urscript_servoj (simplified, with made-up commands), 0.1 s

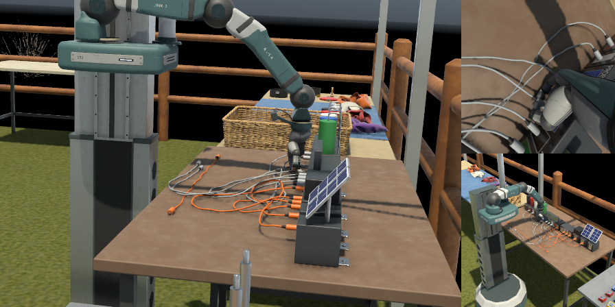R joints -98 84 55 41 -87, 7 591 25, 60 7 -80, -80 -6 -60, 1, tips 18 35 106, 19 57 107, 7 46 62. Torso joints 837. Base. Camera 1982 612 498, -97 -11 -21, -12 99 4
servoj([-1.7162, 1.4622, 0.9530, 0.7069, -1.5107])
rq_move(251)
set_thumb([0.018, 0.035, 0.106])
set_index([0.019, 0.057, 0.107])
set_middle([0.007, 0.046, 0.062])
set_torso([0.837])
set_base([0.000, 0.000, 0.0000])

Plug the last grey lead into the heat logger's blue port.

servoj([-1.7112, 1.4997, 0.8706, 0.7770, -1.4459])
rq_move(255)
set_thumb([0.018, 0.044, 0.102])
set_index([0.021, 0.047, 0.101])
set_base([0.000, 0.000, -0.0004])
